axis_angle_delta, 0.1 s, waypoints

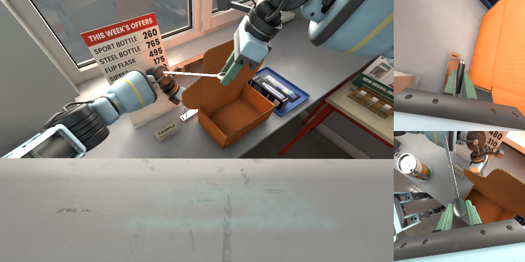R 445 -75 336, 3 38 -93, 99 -11 -1, 30. L 590 21 60, 8 -58 -81, -71 -61 36, 14. Base. Camera 91 0 622, 54 0 -84, 0 -100 0

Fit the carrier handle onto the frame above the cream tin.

right position: 0.0 0.0 0.0; rotation: 0.34 -0.13 -0.93 0.2; gripper: 0.1
left position: -1.4 3.8 6.8; rotation: 0.42 -0.83 0.37 0.5; gripper: 0.0
